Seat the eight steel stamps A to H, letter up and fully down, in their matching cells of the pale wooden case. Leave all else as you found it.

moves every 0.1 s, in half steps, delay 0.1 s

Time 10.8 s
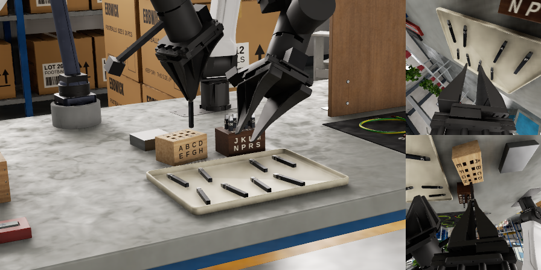C515 R494561523537587534435498576005 L514572497464576445583553519025

R503496501
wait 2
R503492498
R506494499
R507494500
hold
R505494497500502496500
hold
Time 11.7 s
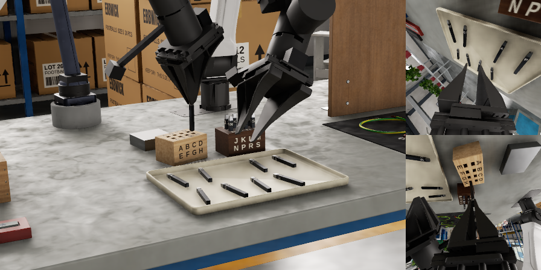C515 R494562523537587534435498576005 L513572497464576445583553519025

hold
R502496499
R502498499
R501504497502500499500
R498512501
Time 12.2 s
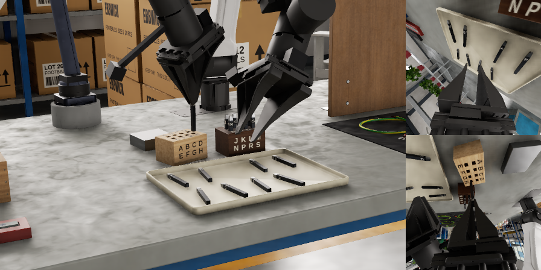C515 R495562523538586533435499576005 L513572497464576445583553519025

R498514501
R500514500
R500506500
hold
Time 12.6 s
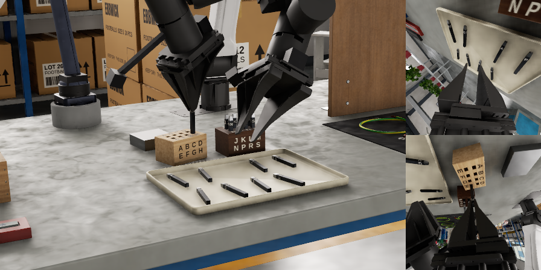C515 R494565523538586534435498576005 L514572497464576446583553519025

hold
hold
R500506500
R500516500
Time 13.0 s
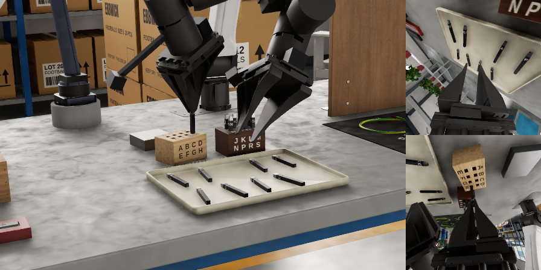C515 R494566523538586534435498576005 L514572497464576446583553519025

R501524497
R502524499
R503518501
R503512498
